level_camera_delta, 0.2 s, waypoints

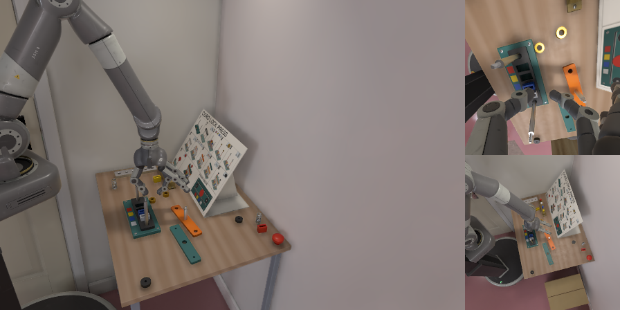R -237 648 924, 4 100 -5, 98 -3 18, 28, tips 0 -28 175, 30 123 157, 0 23 177, -30 123 158. Base. Camera 1543, 4 46 89, 100 -9 0

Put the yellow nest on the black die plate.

R508495551501530503487t500504499i500499502m500493498r500497502 B500500500
